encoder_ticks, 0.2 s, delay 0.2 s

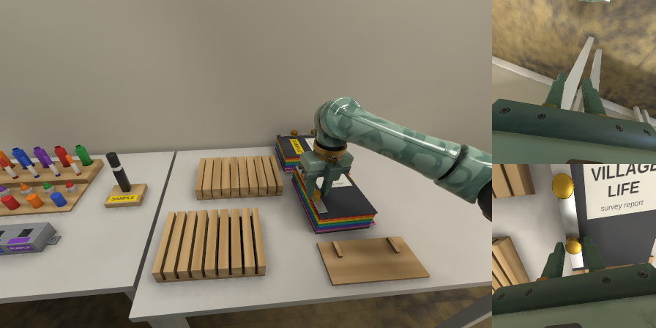R joints 81 49 -68 95 121 -123 -94, 526 -286 938, 0 0 -100, 0 -100 0, 32. L joints -16 6 -13 119 38 -95 39, 294 149 662, 19 -22 -96, 8 97 -21, 28. Torso joints 287. Base. Head -12 37. Camera 172 -18 1336, 78 -17 -61, -21 -98 0
2973,2603,1276,3128,3427,649,976,32,1871,2118,1896,3405,2482,967,2493,28,287,0,0,2048,1908,2471

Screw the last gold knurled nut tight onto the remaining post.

2931,2589,1338,3127,3430,597,603,18,1871,2118,1896,3405,2482,967,2493,29,287,0,0,2048,1908,2472
